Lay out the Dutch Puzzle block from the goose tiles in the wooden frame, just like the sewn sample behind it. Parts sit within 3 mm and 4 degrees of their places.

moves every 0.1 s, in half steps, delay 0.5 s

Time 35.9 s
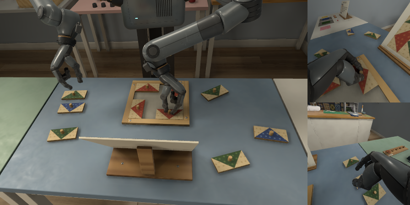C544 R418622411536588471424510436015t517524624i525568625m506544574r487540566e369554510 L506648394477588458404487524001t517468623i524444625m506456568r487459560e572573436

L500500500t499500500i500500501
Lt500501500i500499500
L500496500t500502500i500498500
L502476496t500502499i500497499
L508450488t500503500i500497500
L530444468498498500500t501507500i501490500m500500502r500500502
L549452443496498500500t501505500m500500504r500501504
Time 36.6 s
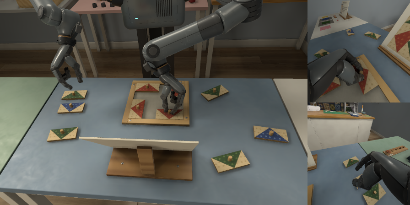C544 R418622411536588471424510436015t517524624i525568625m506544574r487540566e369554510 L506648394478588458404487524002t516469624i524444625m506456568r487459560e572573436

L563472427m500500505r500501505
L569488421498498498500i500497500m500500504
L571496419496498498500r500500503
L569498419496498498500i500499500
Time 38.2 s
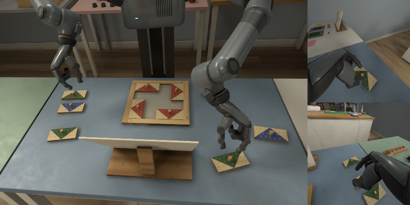C544 R418622411536588471424510436015t517524624i525568625m506544574r487540566e369554510 L549641344482586452403491520015t517476623i525432625m506456575r487460567e582571441

L500502500
hold
hold
L500510500t500498500i500503500
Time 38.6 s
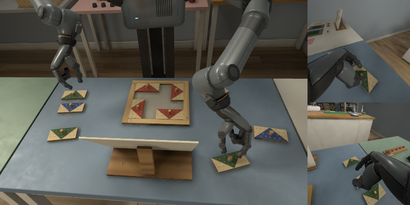C544 R418622411536588471424510436015t517524624i525568625m506544574r487540566e369554510 L549643344483586451402491520015t517476623i525432625m506456575r487460567e582573441

L500518500t500496500i500505500
L500522500
L502518500t500497500i500505500
L500512500t500497500i500505500
Li500505500
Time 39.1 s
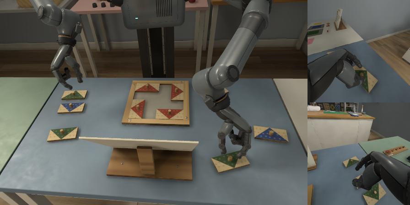C544 R418622411536588471424510436015t517524624i525568625m506544574r487540566e369554510 L549644344482585451402491520015t517476623i525432625m506456575r487460567e581573440

L500502500t500497501i500505500
L500502500t500497501i500505500
L500504500t500496500i500506500
L500504500t500494500i500503500
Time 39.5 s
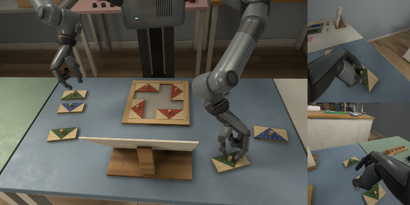C544 R418622411536588471424510436015t517524624i525568625m506544574r487540566e369554510 L549648344483586451402491520009t517472623i525437625m506456575r487460567e581575440

Lt499493499i500501499
Lt500495499i500506498
Lt500495498i499509497m500500497r500500497
hold
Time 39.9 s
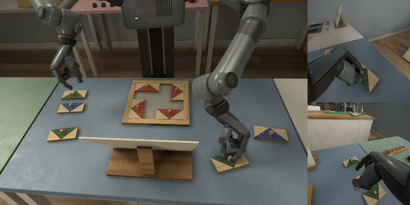C544 R418622411536588471424510436015t517524624i525568625m506544574r487540566e369554510 L549649344483586451402491520003t517469624i524443625m506456575r487460567e580575440

L500500500i499508497m500500497r500500497
L498476504m500500497r500500497
L494450510502502498500i499505498m500500497
L480440536502506500500r500499498
L467448568504512502500
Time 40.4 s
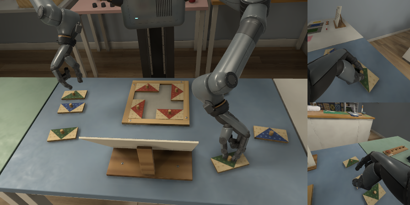C544 R418622411536588470424510436015t517524624i525568625m506544574r487540566e369554510 L549648344482585451402491520001t517467624i524443626m506456574r487460566e580575440

L457466586506514502500
L453484593508512502500
L451492593508512502500
L449494593508514500500
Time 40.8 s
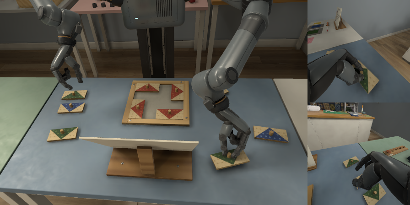C544 R418622411536588471424510436015t517524624i525568625m506544574r487540566e369554510 L548642346482586452403491521001t516468624i524445625m506456570r487460562e584570442

L445496593508514500500
L443496591506514502500t502494498i499506498m500500499
L439494589506514502500
L435494585508512500500t502494499r500500499
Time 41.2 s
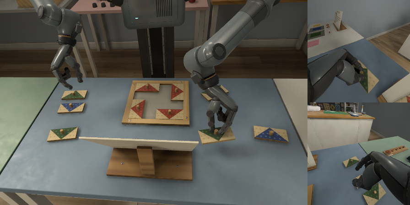C544 R419622411536588471424510436015t517524624i525568625m506544574r487540566e369554510 L539636362477587457405489528001t516468624i524445625m506456569r487459561e589566446

L431498581508512500500
L431506577508514500500
L441522565506512500500
L457536548504508500500
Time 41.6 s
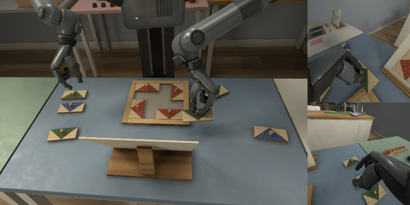C544 R418622411536588471424510436015t517524624i525568625m506544574r487540566e369554510 L526635385472589464409487539001t516468624i524445625m506456569r487459561e592563448

L476536526
L492526510502502500500
L500518502
L502512500
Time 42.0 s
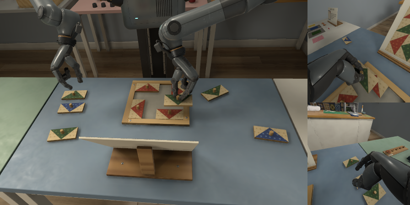C544 R418622411536588471424510436015t517524624i525568625m506544574r487540566e369554510 L511635402469591471413485547001t517468624i524445625m506456568r487459560e585564443

hold
L500502500
hold
hold
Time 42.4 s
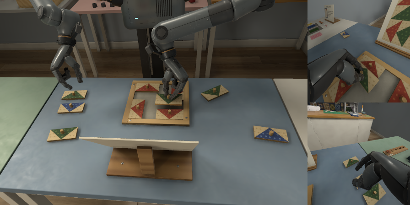C544 R418622411536588471424510436015t517524624i525568625m506544574r487540566e369554510 L507642407469591474414484549001t517468624i524445625m506456568r487459560e582568441

hold
L502504500502494504500
L502508498504490506500
L502512498504492504500
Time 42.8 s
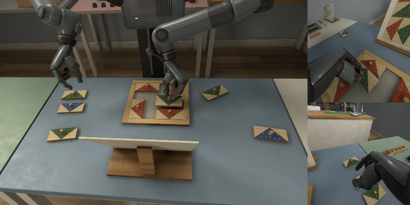C544 R418622411536588471424510436015t517524624i525568625m506544574r487540566e369554510 L507643407468591474414484549001t517468624i524445625m506456568r487459560e582568441

L500516500
L504512496
L508504492498500500500
L506504496490500500500
L502506502482500502500
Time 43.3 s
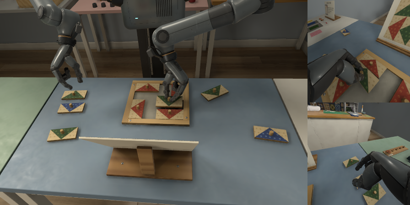C544 R418622411536588471424510436015t517524624i525568625m506544574r487540566e369554510 L507644407467591474412481545001t517468624i524445625m506456568r487459560e583570441

L502508504480500502500
L502508504482500502500
L500506502488500500500
L500504500
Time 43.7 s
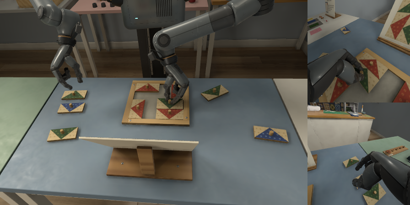C544 R418622411536588471424510436015t517524624i525568625m506544574r487540566e369554510 L508646406467591473412481544001t517468624i524445625m506456568r487459560e583571441

L500502500
hold
hold
Lt501497499i500502499
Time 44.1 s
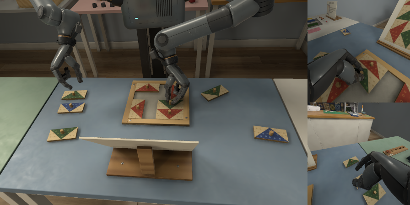C544 R418622411536588471424510436015t517524624i525568625m506544574r487540566e369554510 L508648407466586461413486547001t517468624i524445625m506456568r487459560e583572441

L500500500t499500500i500501500
Lt500501500i500499500
L500496500t500502500i500499500
L502476502500496500500t500503500i500498500
L508454504500492500500t500503500i500497500
L526448510500482498500t500507500i501490500m500500503r500501502
L546454520502472496500i501489500m500500504r500501504e514472510
L558468523502466496500t501503500m500500505r500501505
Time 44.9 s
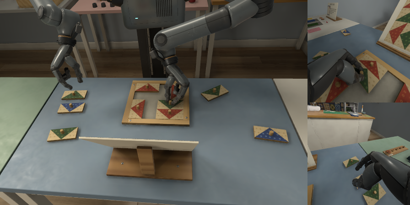C544 R418622411536588471424510436015t517524624i525568625m506544574r487540566e369554510 L508648407466585460413487547003t516469624i524443625m506456568r487459560e583572441

L566484527502466496500m500500504r500500504
L570494527502466496500
L570496527502466496500
L568498527502464496500r500500501e526482520
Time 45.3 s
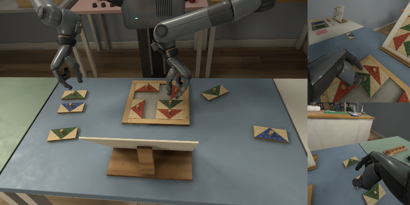C544 R418622411536588471424510436015t517524624i525568625m506544574r487540566e369554510 L514638409473586457407488535013t516475624i525436625m506456571r487460562e585566443

L568498527504466496500e518464520
L568502527504466496500e520464522
L568508525504466498500e524484526
L560520523504466498500e522506520
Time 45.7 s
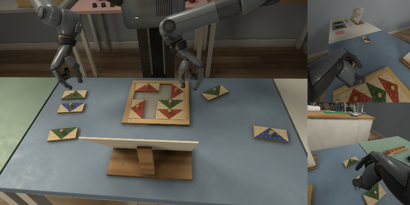C544 R418622411536588471424510436015t517524624i525568625m506544574r487540566e369554510 L527635414485587453401490513015t517476624i525431625m506457574r487460566e590565446

L548532519504470498500
L528530510502482498500
L508522502
L500516500
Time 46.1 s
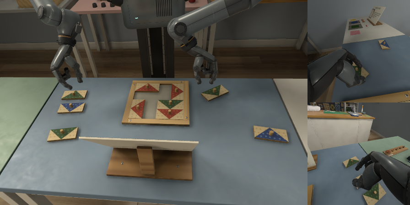C544 R418622411536588471424510436015t517524624i525568625m506544574r487540566e369554510 L545636420500588452402492484015t517476624i525431625m506456574r487460567e597559452

L498510500500498500500
L500506500
L500502500500500500500
hold
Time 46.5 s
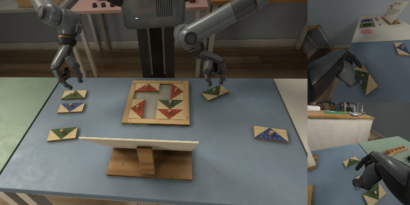C544 R419622411536588471424510436015t517524624i525568625m506544574r487540566e369554510 L552642423508589455405493470015t517476624i525431625m506456574r487460567e598562454

hold
L500510498t500493500i500507500
L500520498
L500524498t500493499i500507499
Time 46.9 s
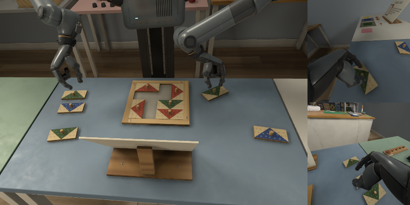C544 R418622411536588471424510436015t517524624i525568625m506544574r487540566e369554510 L552643423508589455405493469015t517476624i525431625m506456574r487460567e598563453

L500520498t500494499i500507499
L500514500t500495500i500506500
L500508502
L500504500t500501500i500501500
L500504500t500497499i500505498m500500499r500500499
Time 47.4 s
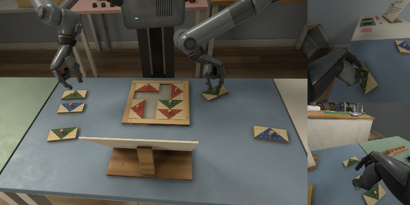C544 R418622411536588471424510436015t517524624i525568625m506544574r487540566e369554510 L552646423508589455405493469007t517470624i525437625m506456574r487460567e597565452

L500506500t500497498m500500497r500500497
L500506500t500495499i500506498
Lm500500497r500500497
Lm500500497r500500497
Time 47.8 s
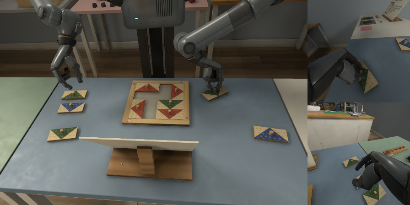C544 R418622411536588471424510436015t517524624i525568625m506544574r487540566e369554510 L552649423508589454405493469001t517466624i525441626m506456574r487460567e597566452

Lm500500497
hold
L500502500r500499499
L498480498502502498500
L496456496502506500500
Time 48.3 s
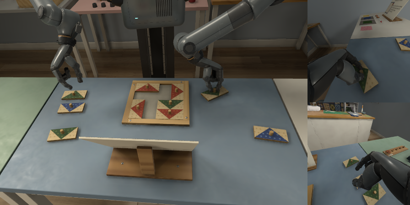C544 R418622411536588470424510436015t517524624i525568625m506544574r487540566e369554510 L552649423508588454405493469000t518466624i524442625m506456571r487460563e597567452

L488452494500520500500
L478460494500532500500
L472472490502536500500
L468480486504538502500
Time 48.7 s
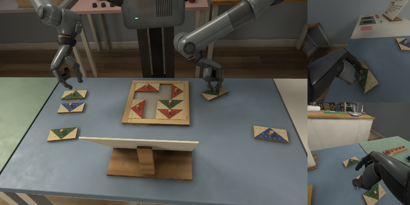C544 R419622411536588471424510436015t517524624i525568625m506544574r487540566e369554510 L552647423508589455405493470000t517466624i524442625m506456569r487459561e597566452

L466486486504538502500
L464490486502538500500
L462492486502538500500
L462494486502538500500
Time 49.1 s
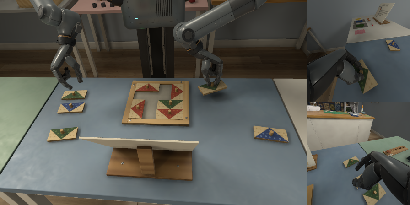C544 R418622411536588470424510436015t517524624i525568625m506544574r487540566e369554510 L547639421499589455401493489000t516466624i524442625m506456569r487459561e598560454

L464496486502538500500e500484502
L464496484502538500500
L462496484502538500500
L462498484502538500500
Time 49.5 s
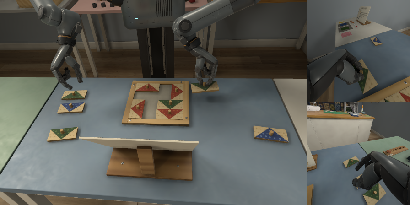C544 R418622411536588471424510436015t517524624i525568625m506544574r487540566e369554510 L540636418487590459401493515000t516466624i524443625m506456569r487459561e598558454

L462496484502536500500
L464496484502536500500
L462496484502538500500
L462496484502538500500
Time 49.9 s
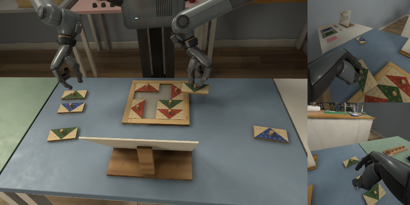C544 R418622411536588471424510436015t517524624i525568625m506544574r487540566e369554510 L530636415476591467411493545000t516466624i524443625m506456569r487459561e597555454

L462496484502538500500
L462498484502538498500
L462498486502538498500
L460496484502538500500
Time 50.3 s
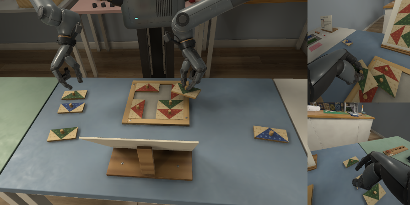C544 R418622411536588471424510436015t517524624i525568625m506544574r487540566e369554510 L521635412468592477427492568000t516466624i524443625m506456569r487459561e597554454

L460496484502536500500e492490494
L462496484502536498500t502495498
L462496484500538498500
L460498484500538498500t502495499
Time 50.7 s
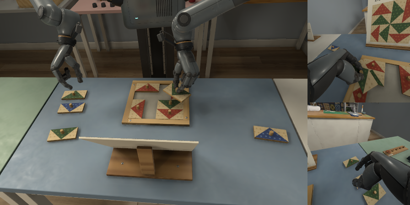C544 R418622411536588471424510436015t517524624i525568625m506544574r487540566e369554510 L513635409465593489450492586000t516466624i524443625m506456569r487459561e596553454

L460500484500538498500
L460502484500538498500
L462504484500538498500
L462510484500536498500
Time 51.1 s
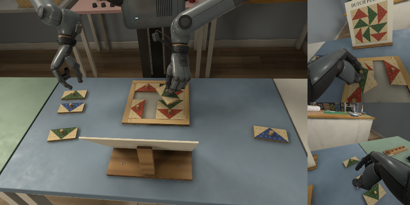C544 R418622411536588471424510436015t517524624i525568625m506544574r487540566e369554510 L504634406465594500476491597000t517466623i524442625m506456569r487459561e594552452

L464522486500532500500
L470530488500526500500
L484530494500514500500
L494524500
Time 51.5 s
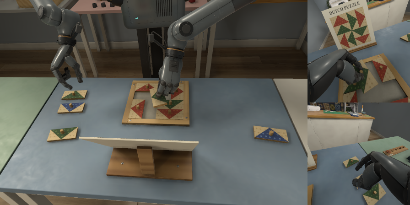C544 R418622411536588471424510436015t517524624i525568625m506544574r487540566e369554510 L495635403468594510504491599000t517466624i524442625m506456569r487459561e590554448

L500518500498500500500
L500510500
L500506500
hold
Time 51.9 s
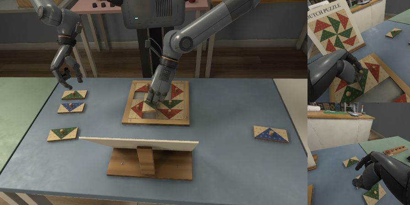C544 R418622411536588471424510436015t517524624i525568625m506544574r487540566e369554510 L489639401472595516522490597000t517466624i524442625m506456569r487459561e586557445

hold
hold
L504504500506500498500
L504510498508500496500
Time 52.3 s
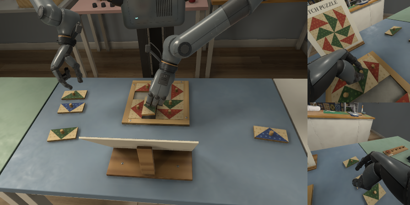C544 R418622411536588471424510436015t517524624i525568625m506544574r487540566e369554510 L489643401472595516523491597000t517466624i524442625m506456569r487459561e585559443

L502514498506500496500
L500516500
L496512498
L492504494500500502500
L496504494500500510500
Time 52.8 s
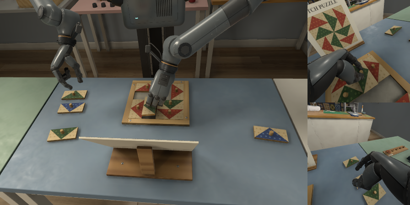C544 R418622411536588471424510436015t517524624i525568625m506544574r487540566e369554510 L489643401472595517523489597000t517466624i524442625m506456569r487459561e585560443

L502506496500500516500
L506508498502500520500
L504508498502500520500
L502508500500500512500
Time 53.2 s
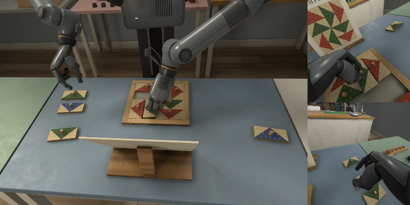C544 R418622411536588471424510436015t517524624i525568625m506544574r487540566e369554510 L489646400474595520522486596000t517466624i524442625m506456569r487459561e583561442

L500504502500500504500
L500504502
hold
hold
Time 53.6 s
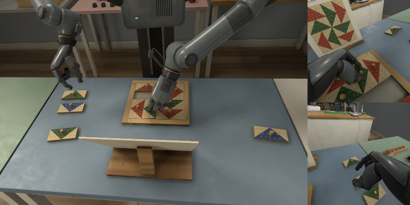C544 R419622411536588471424510436015t517524624i525568625m506544574r487540566e369554510 L489648399465591521524487596000t517466624i524443625m506456569r487459561e586564444

R482514520 L500502500t501496499i500503499
R462530542 L500500500t500499500i500501500
R447542561 Lt500501500i500499500
R441550567498498502500e525518602 L500496502t500501500i500499500e498490500
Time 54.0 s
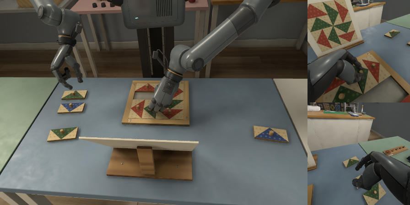C544 R418622411536588471424510436015t517524624i525568625m506544574r487540566e369554510 L489648399460589521525488596000t517466624i524443625m506456569r487459561e589566445

R447560563498494504500e529488574 L504474502500498500500t500502500i500498500
R459562550498490504500e522466536 L514448504500494500500t500502500i500497500
R476550528498492504500e508474506 L546438509500488500500t500505500i500494500m500500501r500500501
R492532510 L574442519500482500500t500507500i501491500m500500504r500501503
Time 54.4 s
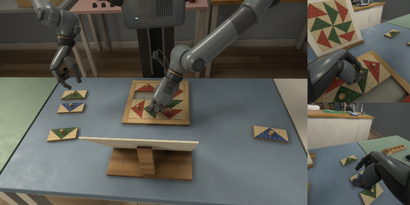C544 R415625415536588471424510436015t517524624i525568625m506544574r487540566e369557517 L489648399460589521525488596001t517467624i524443625m506456569r487459561e589566445

R502518500 L596456525500478500500m500500505r500501504
R502512500500500500500 L606472527502478500500r500501504
L608480529502478500500i500499500m500500503r500500503
R500502500 L608484529502478500500
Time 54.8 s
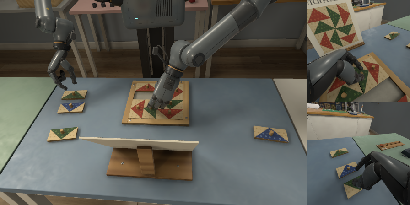C544 R403639429536589471426507433015t517524624i525568625m506544574r487540566e375555533 L491641400459589520522488597004t517469624i525440625m506456569r487459561e593560449

L608484529500478498500
L608484529500478498500
L608482529502478500500
L608482529502478500500
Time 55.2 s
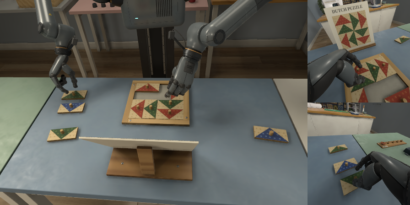C544 R402643429536589471427507432015t517524624i525568625m506544574r487540566e374555531 L512632405456589513505489599014t517475624i525432625m506457573r487460565e608554468

L608482529500480500500
L606484527500480498500
L596484525502480498500e493498596
L584486523502482500500
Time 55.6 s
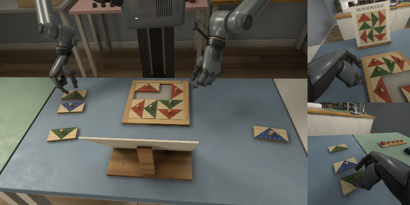C544 R402643429536589471427507432015t517524624i525568625m506544574r487540566e374555531 L535628411455589505488489599015t517475624i525432625m506457575r487460566e617552493

L562490515500490500500
L542496510500496500500
L520498504
L506498500
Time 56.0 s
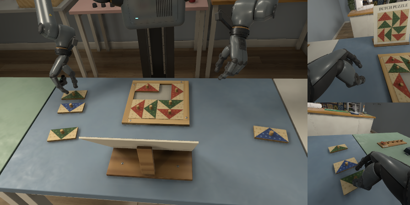C544 R403643429536589471427507432015t517524624i525568625m506544574r487540566e374555531 L559624417455589497473489595015t517475624i525432625m506457575r487460566e617550516

hold
hold
R500510500t500504500i499495500
R502520502t500506500i499493500
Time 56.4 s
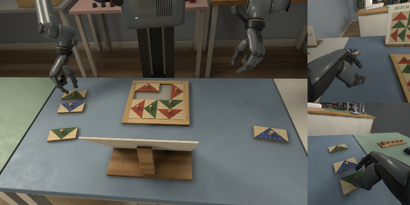C544 R403643429536589471427507432015t517524624i525568625m506544574r487540566e374555531 L571622420454589494466488593015t517475624i525432625m506457575r487460566e615551525

R502522502i499493500
R500520500t500505500i499492499
R500514500t500505500i499492499
R500506500t500505500i499493500
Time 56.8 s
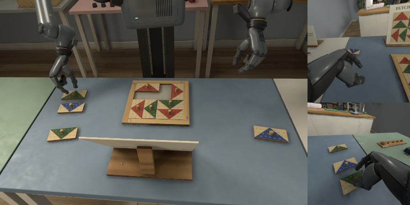C544 R402644429536589471427507432014t517525624i525568626m506544574r487540566e373555530 L571622420455589495466488593015t517475624i525432625m506457575r487460566e615551525

R500504500t500505500i500496500
Rt501504499i500496498
R500504500t501505498i500495497m500500497r500500497
R500506500t501504498
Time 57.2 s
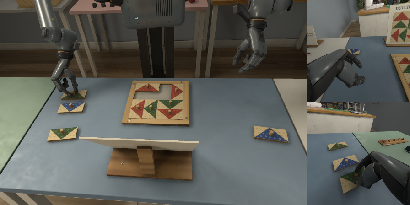C544 R403648429536589471427507432004t517531624i525559625m506544574r487540566e372555528 L571622420455589495466488593015t517475624i525432625m506457575r487460566e615551525

R500506500m500500497r500500497
Rm500500497r500500497
hold
hold
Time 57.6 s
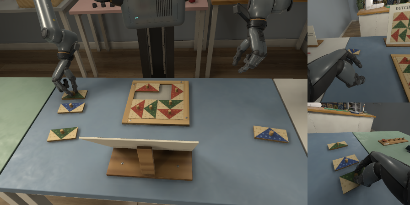C544 R403649429536589471427507432000t517533624i524557625m506544574r487540566e372555526 L571622420455589495466488593015t517475624i525432625m506457575r487460566e615551525

R502476498t500503499m500500498r500501499e506500522
R508448490e510500530
R530442468i500496499
R553450443
R569468425m500500501
